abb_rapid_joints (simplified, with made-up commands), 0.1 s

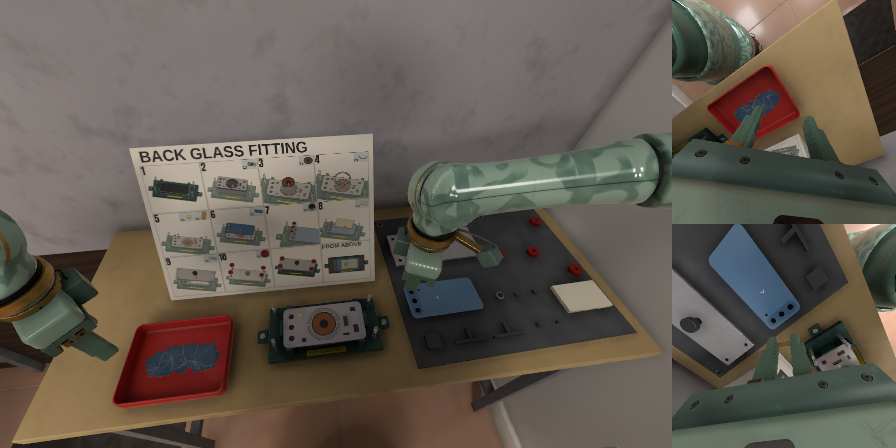R joints 97 45 -108 119 106 -88 36, 406 -180 90, 0 0 -100, -91 41 0, 18. L joints 48 73 -46 133 116 -117 49, 346 316 129, -1 0 -100, 71 71 -1, 56. Torso joints 314. Base. Head -7 49. Camera 153 -10 547, 66 -8 -75, -12 -99 0
T_ROB_R: MoveAbsJ [97.5,44.5,-108.2,119.4,105.9,-87.9,36.3], v10, fine, tool0;
T_ROB_R: g_MoveTo 17.5;
T_ROB_L: MoveAbsJ [47.5,72.8,-46.5,133.0,116.4,-117.1,48.7], v10, fine, tool0;
T_ROB_L: g_MoveTo 56.4;
Set_torso [314.1];
Set_base [0.0,0.0,0.0];
Set_head [-6.8,48.6];

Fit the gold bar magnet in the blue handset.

T_ROB_R: MoveAbsJ [97.0,34.9,-108.0,120.3,105.9,-88.3,35.1], v400, fine, tool0;
T_ROB_R: g_MoveTo 14.9;
T_ROB_L: MoveAbsJ [47.6,72.8,-46.5,133.0,116.4,-117.1,48.7], v10, fine, tool0;
Set_base [0.2,-0.2,0.0];
